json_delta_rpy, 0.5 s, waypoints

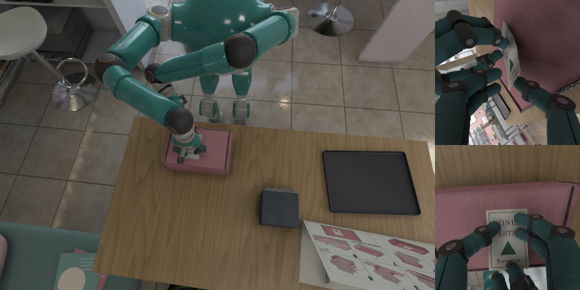R 568 -73 99, 0 -4 -100, -5 -100 4, 18, tips 0 -18 145, 12 17 147, -12 17 146. L 506 -70 116, 65 54 -53, -58 -10 -81, 15, tips 0 16 145, 12 -16 146, -12 -16 147. Base. Camera 846 89 891, -36 -8 -93, -8 100 -5

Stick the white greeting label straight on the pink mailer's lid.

{"right": {"position": {"x": -0.6, "y": -0.1, "z": -16.6}, "rotation": {"roll": 0.1, "pitch": 0.0, "yaw": 0.1}, "thumb": {"thumb_x": 0.0, "thumb_y": 0.0, "thumb_z": 0.1}, "index": {"index_x": 0.0, "index_y": 0.3, "index_z": 0.1}, "middle": {"middle_x": 0.0, "middle_y": -0.1, "middle_z": 0.0}}, "left": {"position": {"x": -1.5, "y": -0.4, "z": -1.5}, "rotation": {"roll": -0.2, "pitch": -0.4, "yaw": 0.0}, "grip": 0.13, "thumb": {"thumb_x": 0.0, "thumb_y": 1.0, "thumb_z": 1.0}, "index": {"index_x": 0.0, "index_y": -0.1, "index_z": 0.0}, "middle": {"middle_x": 0.0, "middle_y": -0.1, "middle_z": 0.0}}}
